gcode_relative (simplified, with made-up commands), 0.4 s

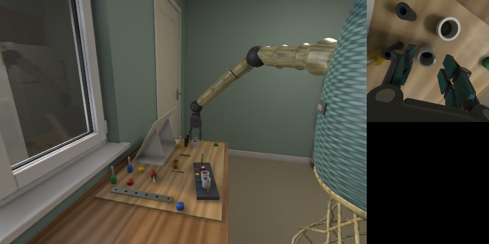R 756 -626 79, 0 0 -100, -92 -40 0, 53. Base. Camera 332 539 563, 39 -88 -28, -91 -41 1

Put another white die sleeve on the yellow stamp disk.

G91 G1 X0.2 Y2.0 Z-20.9
